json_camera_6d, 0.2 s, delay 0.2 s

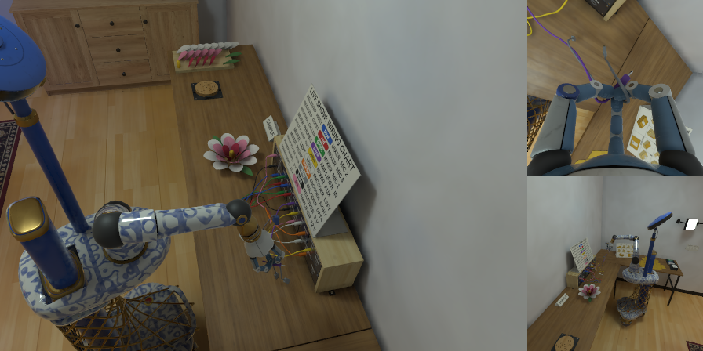R 25 275 1240, 38 69 62, 27 56 -79, 0, tips 0 -9 134, 5 3 131, -6 7 135. Base. Camera 1430, 5 -67 -74
{"arm": {"position": [0.025, 0.275, 1.240], "rotation": [0.886, -0.464, -0.024, 0.270, 0.557, -0.785], "gripper": 0.000, "thumb": [0.000, -0.009, 0.134], "index": [0.005, 0.003, 0.131], "middle": [-0.006, 0.007, 0.135]}, "base": [0.000, 0.000, 0.000]}

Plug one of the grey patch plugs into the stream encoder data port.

{"arm": {"position": [-0.035, 0.278, 1.259], "rotation": [0.898, -0.441, -0.004, 0.276, 0.569, -0.774], "gripper": 0.000, "thumb": [0.000, 0.002, 0.125], "index": [-0.005, -0.003, 0.122], "middle": [0.009, -0.005, 0.120]}, "base": [0.000, 0.000, 0.000]}
